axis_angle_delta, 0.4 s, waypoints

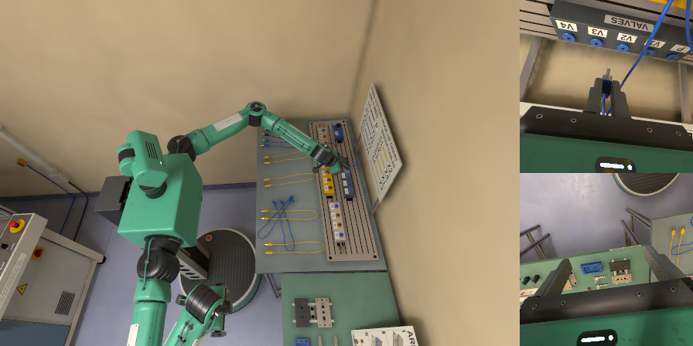R 299 -386 373, 0 0 -100, 0 100 0, 110. L 832 267 142, 70 0 -72, 0 100 0, 13. Base. Camera 527 -484 1298, -10 55 -83, 99 0 -12

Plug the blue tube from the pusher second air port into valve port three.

right position: 0.0 0.0 0.1; rotation: -0.91 0.41 -0.05 0.3
left position: 1.2 -2.2 -3.4; rotation: 0.06 -1.00 0.03 2.6; gripper: 0.0
base: 0.0 -0.1 0.0
